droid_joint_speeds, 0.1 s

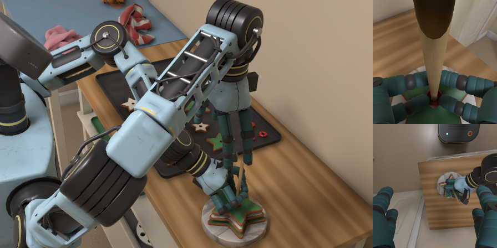R joints -17 145 50 75 140 -115 -60, 398 -259 370, 0 0 -100, 0 100 0, 112, tips 19 -66 131, 19 66 131, -19 66 131, -19 -66 131. L joints 118 -4 -116 93 -122 44 0, 521 -178 82, 66 -43 -61, -54 -84 0, 2, tips 19 11 107, 19 -8 105, -19 -14 109, -19 13 109. Torso joints 552. Base. Camera 73 -852 912, 31 73 -61, 93 -37 4

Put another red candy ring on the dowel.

[0.01, -0.02, 0.00, 0.03, 0.00, 0.01, 0.01, 0.00, 0.000, 0.000, 0.000, 0.000, 0.000, 0.000, 0.000, 0.000, 0.000, 0.000, 0.000, 0.000, -0.83, 0.28, 0.73, 0.00, -0.46, 0.65, -0.59, 0.98, 0.000, 0.000, 0.000, 0.000, 0.000, 0.000, 0.000, 0.000, 0.000, 0.000, 0.000, 0.000, 0.004, 0.000, 0.000, 0.00]
